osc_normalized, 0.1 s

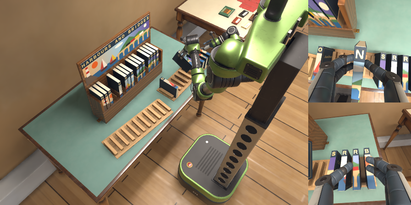R 478 -404 186, 71 0 -71, -1 -100 0, 29, tips 0 -24 145, 12 22 147, -12 22 147. L 533 -198 221, 40 7 -91, 1 -100 -7, 18, tips 0 17 144, 12 -18 146, -12 -18 146. Base. Camera -154 982 1480, 37 -47 -80, -78 -62 0

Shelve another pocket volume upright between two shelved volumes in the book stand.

[0.000, 0.002, 0.001, 0.000, 0.000, 0.000, 0.53, 0.000, 0.000, 0.000, 0.000, 0.000, 0.000, 0.000, 0.000, 0.000, -0.003, 0.143, 0.063, -0.004, -0.100, 0.005, 0.94, 0.000, 0.000, 0.000, 0.000, 0.000, 0.000, 0.000, 0.000, 0.000, 0.000, 0.000, 0.000]
